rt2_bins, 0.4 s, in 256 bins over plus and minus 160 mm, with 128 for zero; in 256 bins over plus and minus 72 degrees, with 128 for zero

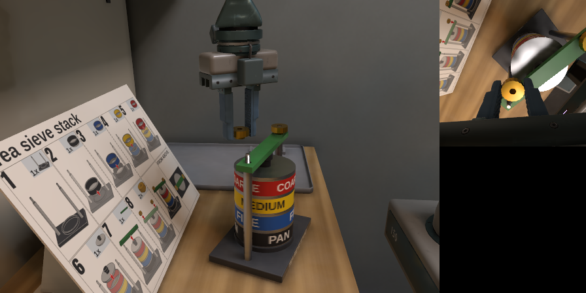R 456 10 227, 0 1 -100, -84 -55 0, 29. Base. Camera 406 553 397, 14 -93 -34, -99 -14 -3

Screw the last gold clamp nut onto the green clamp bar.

0 128 145 128 127 128 139 210 128 128 128
